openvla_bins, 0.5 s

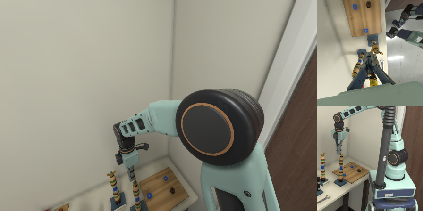R -133 353 523, 0 93 38, 57 31 -76, 0. Base. Camera 801, 0 -93 -38

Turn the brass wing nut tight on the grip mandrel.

159 133 118 128 128 128 1 128 128 128
